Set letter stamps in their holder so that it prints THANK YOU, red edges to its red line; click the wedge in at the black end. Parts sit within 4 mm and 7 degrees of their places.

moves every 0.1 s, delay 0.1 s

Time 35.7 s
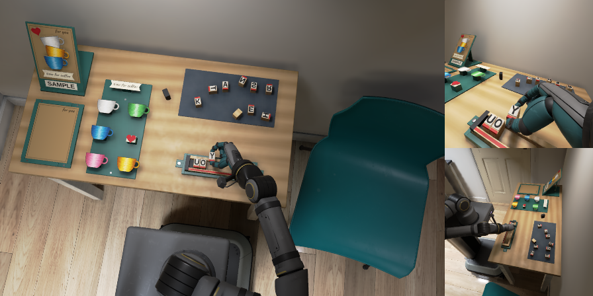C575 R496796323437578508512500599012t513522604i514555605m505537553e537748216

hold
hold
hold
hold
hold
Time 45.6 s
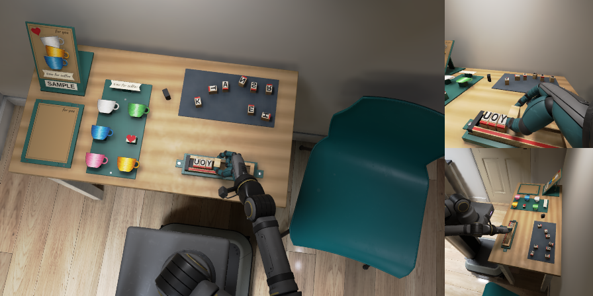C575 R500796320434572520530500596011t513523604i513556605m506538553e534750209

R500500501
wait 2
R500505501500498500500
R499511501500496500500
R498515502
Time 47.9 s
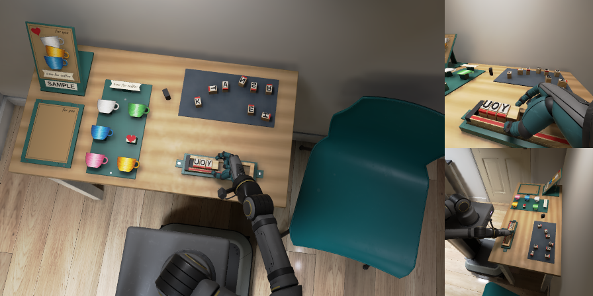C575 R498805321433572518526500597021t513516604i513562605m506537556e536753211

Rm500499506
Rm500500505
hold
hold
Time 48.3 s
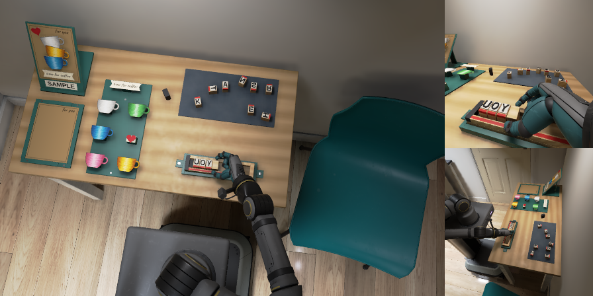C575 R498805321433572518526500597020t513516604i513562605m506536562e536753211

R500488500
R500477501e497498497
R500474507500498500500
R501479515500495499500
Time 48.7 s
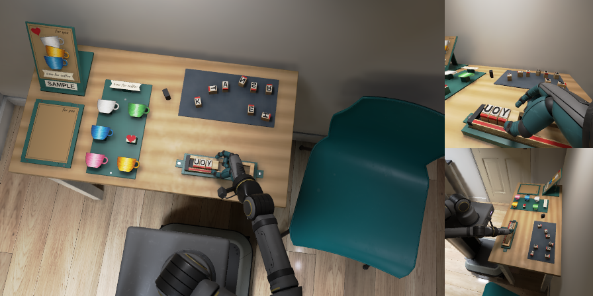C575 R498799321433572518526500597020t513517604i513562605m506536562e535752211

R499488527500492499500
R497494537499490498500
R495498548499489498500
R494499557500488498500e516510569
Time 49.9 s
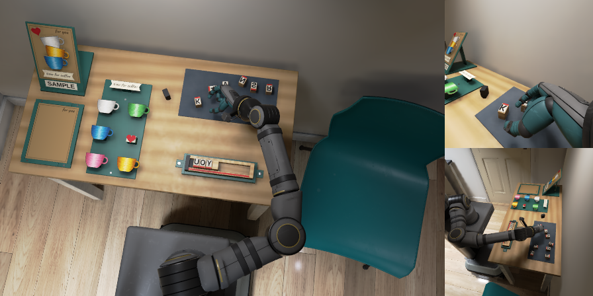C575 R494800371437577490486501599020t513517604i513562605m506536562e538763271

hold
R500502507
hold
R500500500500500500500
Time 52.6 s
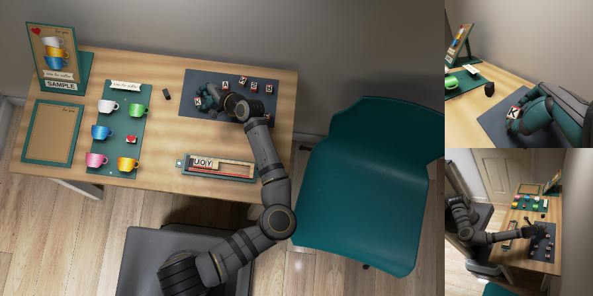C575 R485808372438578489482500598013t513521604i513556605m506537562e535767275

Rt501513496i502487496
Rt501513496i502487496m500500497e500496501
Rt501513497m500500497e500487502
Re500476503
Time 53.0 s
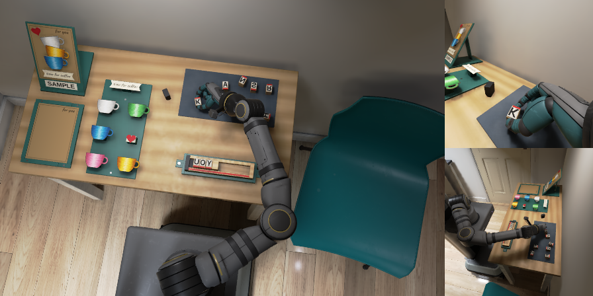C575 R485808372438578488482500598012t513522604i513555605m506537558e535766275

Rm500500497
R501499500
R501489500
R501477500m500500498
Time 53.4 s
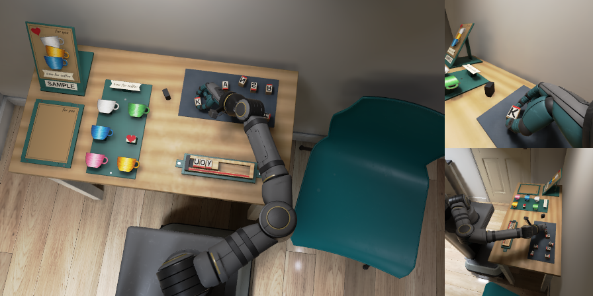C575 R485806372438578489482500598012t513522604i513555605m506537555e535760275

R501469499501504500500e498456497
R501468497501509500500e499450491
R502475494500515500500m500501499
R503484490500520500500
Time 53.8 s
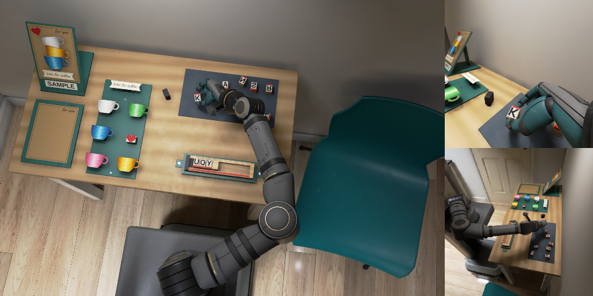C575 R486797371437578496493500600012t513522604i513555605m506537553e535746273

R503492488500523500500
R504497485500524501500
R504500484500524501500
R504501484500524501500
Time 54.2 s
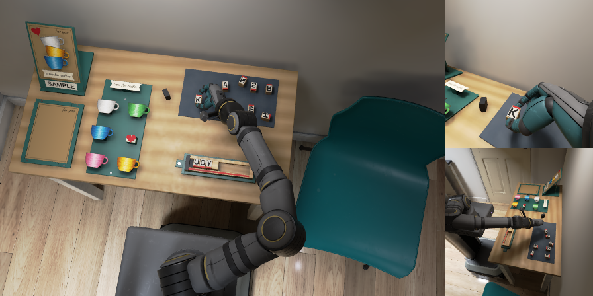C575 R487795367438577511518500598012t513522604i513555605m506538553e532730266

R504501484499524500500
R504500484499524500500
R505499484500524500500
R505499485500525499500
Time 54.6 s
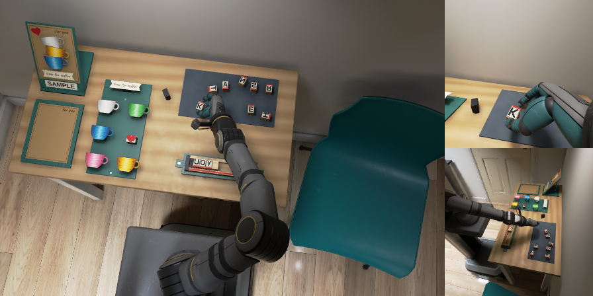C575 R488796361444577530548501588012t513522604i513555605m506538553e516711265

R505499485500525499500
R504498486500525499500
R504498486500525500500
R504498486500525500500
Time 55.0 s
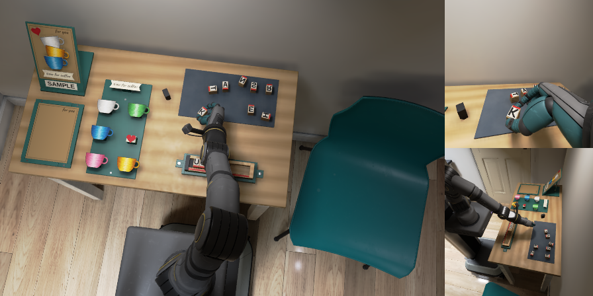C575 R490796358454577543569500573012t513522604i513555605m506538553e497702266

R504499485500524500500
R504500485500524500500
R504500485500524500500
R504501485500525500500
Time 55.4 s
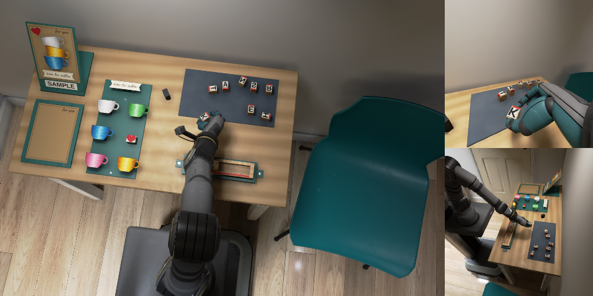C575 R491795352469577556588500548012t513522604i513555605m506538553e487699264

R503500486499525500500
R503501485499525500500
R503500486499525500500
R503501486499525500500
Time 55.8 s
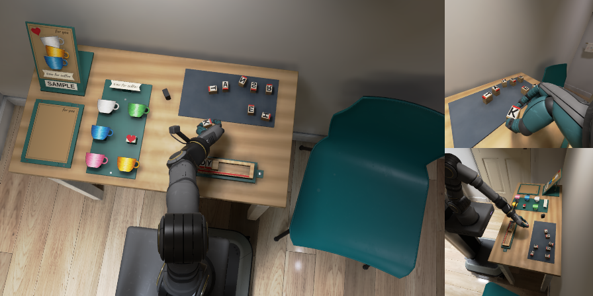C575 R493795348484577562597500524012t513522604i513555605m506538553e483698264

R503501486499525500500
R503501486500525500500
R503501487500525500500
R503500487500525500500
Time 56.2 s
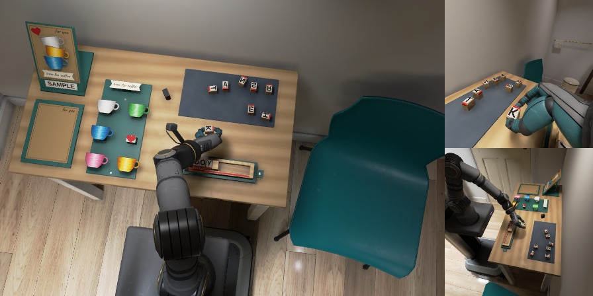C575 R494795344503577563600500495012t513522604i513555605m506538553e481699267

R503500487499525500500
R503500488500524500500
R503500488500524500500
R503500488500524500500
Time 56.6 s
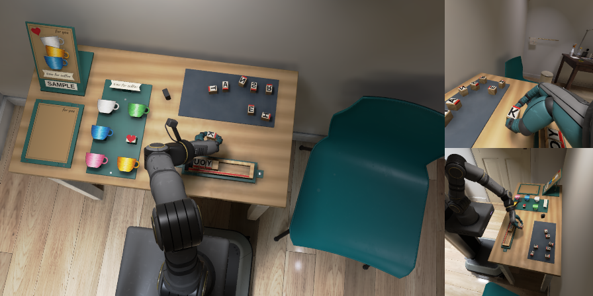C575 R495795339521577560594500467012t513522604i513555605m506538553e481701271

R503500488500525500500e503508516
R504500488500525500500
R504500489500525500500
R504500489500524500500
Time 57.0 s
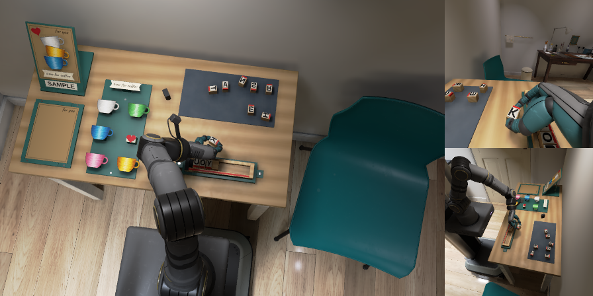C575 R497795335537577551581500441012t513522604i513555605m506538553e481704276

R504500489500524500500
R504500489500524500500
R504500489500525500500
R504500489500525500500
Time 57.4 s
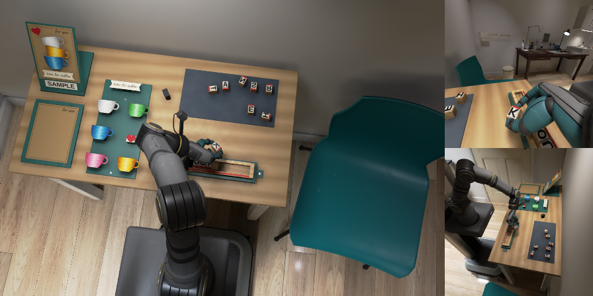C575 R498796330550577539561500421012t513522604i513555605m506538553e482707281

R504500489500525500500
R505500489500524500500
R505500489500524500500
R505500489500524501500
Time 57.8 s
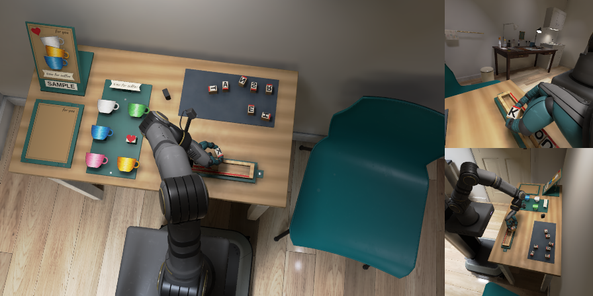C575 R500796326559577523536501407012t513522604i513555605m506538553e483710284

R505500489500525501500
R505500490500525500500
R505500491500525500500
R504500492500524500500
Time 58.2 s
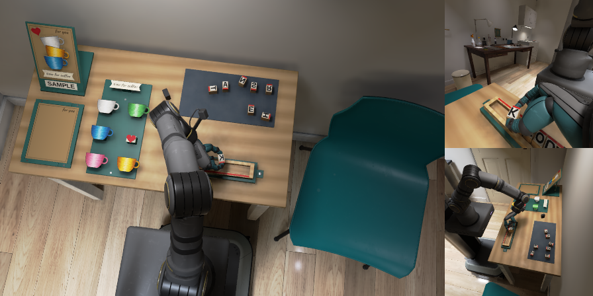C575 R501796322563577505508501400012t513522604i513555605m506538553e485712287

R504499494500520500500
R503499496500516500500e510507505
R502500498500510500500e509505503
hold
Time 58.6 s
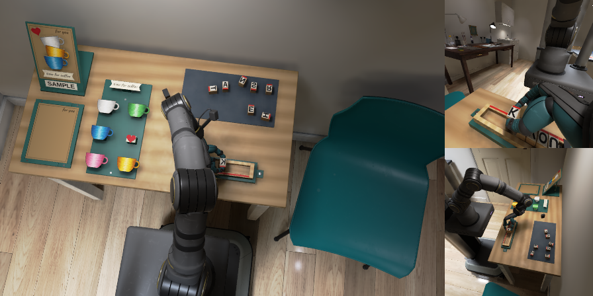C575 R502795320563577492487501401012t513522604i513555605m506538553e488714289

hold
hold
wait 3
R500505500
R500510499500499500500
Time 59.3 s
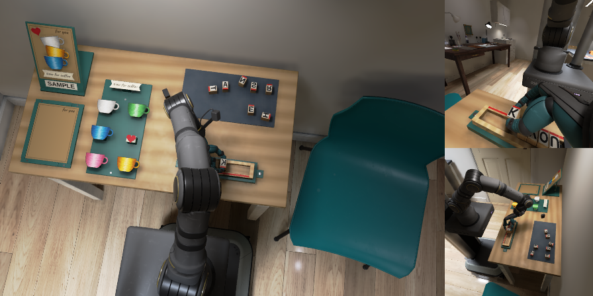C575 R502796320563577492486501401012t513522604i513555605m506538553e489715289

R499514499
R498515500
R497514500
R497513501
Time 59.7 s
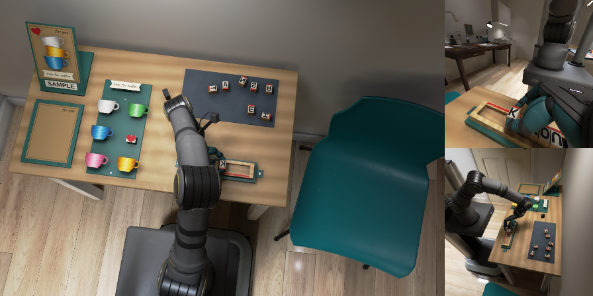C575 R502801320563577492486501401012t513522604i513555605m506538553e489717291

R498511500
R500508500t500510498i501491498
Rt500503499i500497499
R501502500t500499500i500501500
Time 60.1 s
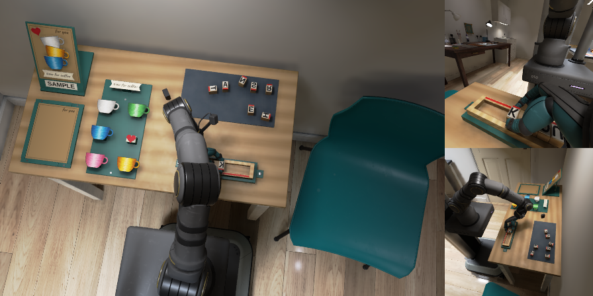C575 R501804320563577492486501401013t513521604i512556605m506538553e489719292

Ri500501500
Rt500498500i500502500
R500500500t500498500i500502500
Rt500496500i500503500
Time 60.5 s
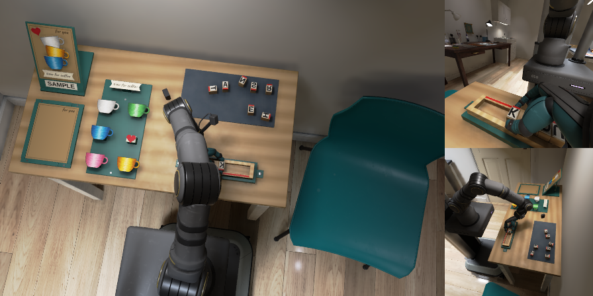C575 R501804320563577492486501401016t513519604i512558605m506538553e489719293

Rt500497500i500503500m500499502
Rm500500505
Ri500502500m500500505
Rm500500505
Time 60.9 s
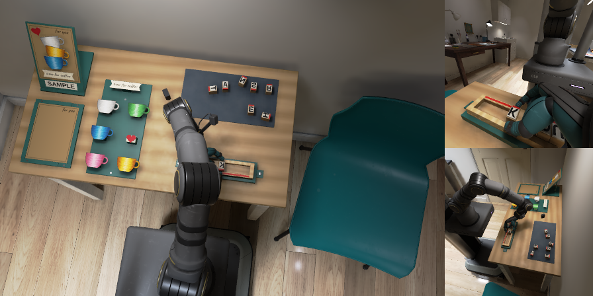C575 R501804320563577492486501401020t512516604i512561605m506537558e489719293

Rm499500504
Rm499499504
Rm500500502
hold
Rm500500501
hold
R500493500
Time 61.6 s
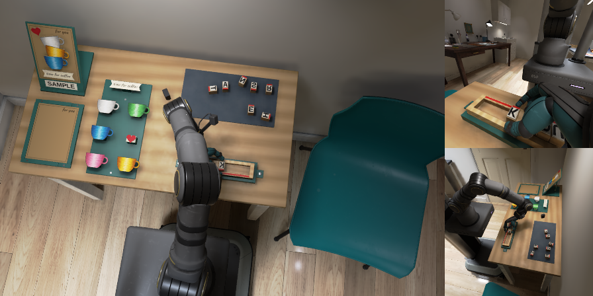C575 R501804320563577492486501401020t512516604i512562605m505536562e489719293

R500481500
R501475501500498500500
R502477502500493500500
R503485505500487500500
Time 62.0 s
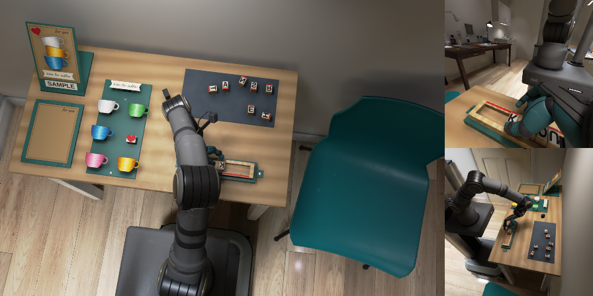C575 R501797320563577495491501400020t512516604i512562605m505536562e488715290

R504493508499482500500
R506497512500478500500
R507499515500476500500
R509499517500475500500
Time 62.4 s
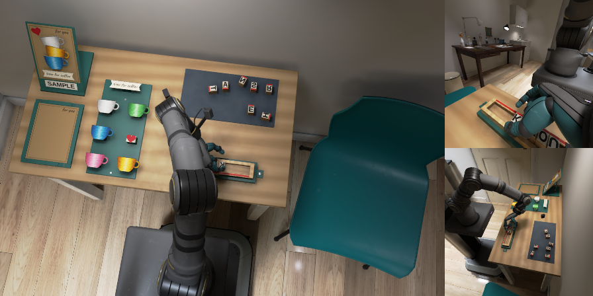C575 R503796325562578511516501401020t512516604i512562605m505536562e487713287

R509500518500475500500
R509500519500475500500
R509500519500475500500
R510499519500475500500
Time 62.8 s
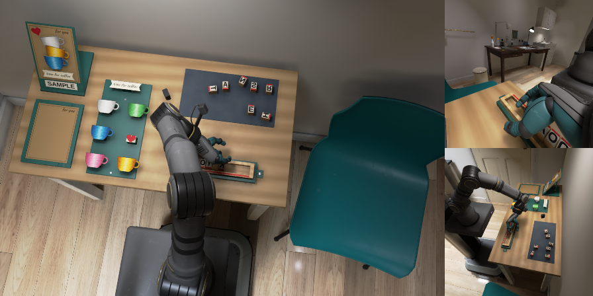C575 R506796331557578526540501409020t512516604i512562605m505536562e486711285

R510499519500475500500
R510499519500475500500
R510500519500475500500
R510500519500475500500
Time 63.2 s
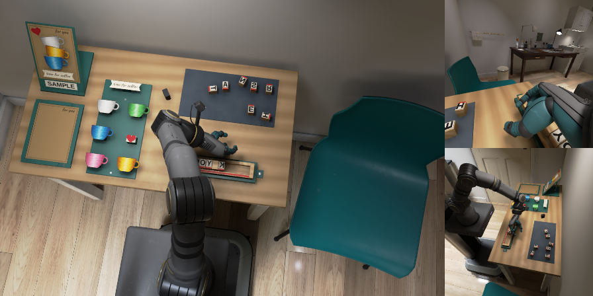C575 R509796339546578543568500427020t512516604i512562605m505536562e486708282

R511500519500475500500
R511499520500475500500
R511499520500475500500
R511499520500475500500
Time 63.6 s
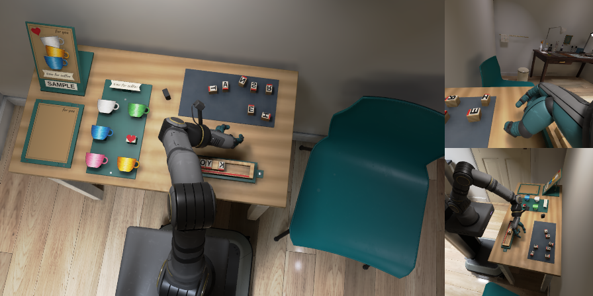C575 R512796345534578553584500446020t512516604i512562605m505536562e487706279

R511500520500475500500
R511500520500476500500
R511500520500476500500
R511499520500475500500
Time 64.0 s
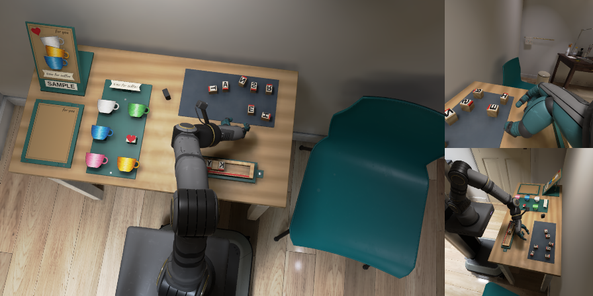C575 R515796352517578560596500472020t512516604i512562605m505536562e489704276

R511499520501475500500
R511500520501475500500
R511500521500475500500
R511500522500475500500
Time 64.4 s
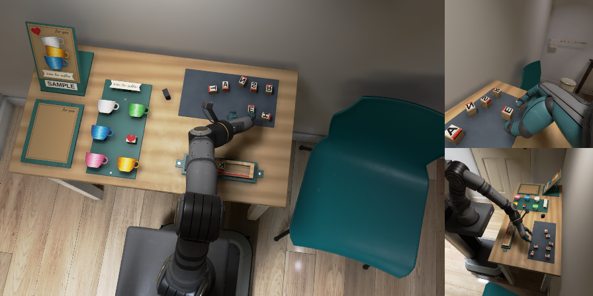C575 R518796359499578563600500502020t512516604i512562605m505536562e491704274

R511499522500475500500
R511500522500475501500
R511499522500475500500
R511500521500475500500
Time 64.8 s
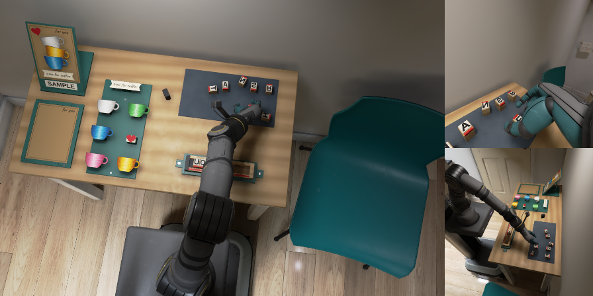C575 R521796367478578559594500534020t512516604i512562605m505536562e497706274

R511500522500475500500
R511501522500476500500
R511501523500475500500
R511503523501475500500
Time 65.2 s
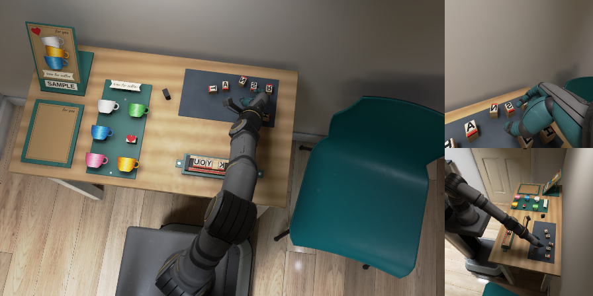C575 R524797375463578550580501560020t512516604i512562605m505536562e509711274

R512504523501475500500
R511506522501476501500
R510507521501475501500
R509508517501478500500
